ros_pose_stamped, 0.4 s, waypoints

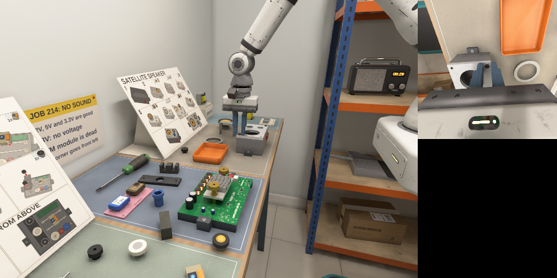R 576 -44 80, 0 0 -100, 100 2 0, 15. Base. Camera 397 748 357, 32 -88 -35, -94 -34 -1
pose: {position: {x: 0.5760, y: -0.0445, z: 0.0801}, orientation: {x: -0.699, y: -0.715, z: -0.001, w: 0.001}}
gripper: {position: 0.0150}
base: {forward: 0.0000, left: 0.0000, turn_left: 0.000}

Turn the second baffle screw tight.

pose: {position: {x: 0.5764, y: -0.0445, z: 0.0804}, orientation: {x: -0.575, y: -0.818, z: -0.001, w: 0.001}}
gripper: {position: 0.0000}
base: {forward: 0.0002, left: 0.0000, turn_left: 0.000}
